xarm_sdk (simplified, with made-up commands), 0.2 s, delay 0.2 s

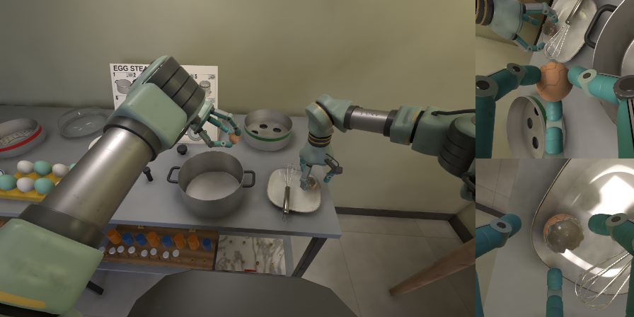R 571 -205 43, -4 -11 -99, 13 99 -11, 73, tips 0 -45 147, 39 22 147, -38 22 147. L 595 56 179, -15 -83 -54, -80 42 -42, 32, tips 0 23 146, 21 -12 146, -21 -13 146. Base. Head 4 44. Camera 110 5 566, 71 5 -70, 7 -100 0
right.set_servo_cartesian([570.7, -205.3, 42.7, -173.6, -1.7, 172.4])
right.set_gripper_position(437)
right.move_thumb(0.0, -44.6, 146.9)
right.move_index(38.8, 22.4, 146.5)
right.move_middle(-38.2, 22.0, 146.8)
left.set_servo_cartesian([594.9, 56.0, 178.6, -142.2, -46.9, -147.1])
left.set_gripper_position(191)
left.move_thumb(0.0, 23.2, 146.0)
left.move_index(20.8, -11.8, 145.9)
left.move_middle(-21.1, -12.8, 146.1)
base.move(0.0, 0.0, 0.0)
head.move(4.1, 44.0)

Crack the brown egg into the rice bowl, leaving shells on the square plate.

right.set_servo_cartesian([571.6, -205.7, 79.3, -173.5, -1.7, 172.4])
right.set_gripper_position(438)
right.move_thumb(0.0, -44.7, 146.9)
right.move_index(38.8, 23.1, 147.1)
right.move_middle(-38.4, 22.0, 146.9)
left.set_servo_cartesian([594.9, 56.2, 178.5, -142.1, -46.9, -147.2])
left.set_gripper_position(101)
left.move_thumb(0.0, 17.6, 143.9)
left.move_index(14.0, -8.5, 142.9)
left.move_middle(-14.6, -9.1, 144.3)
base.move(-0.1, 0.0, 0.0)
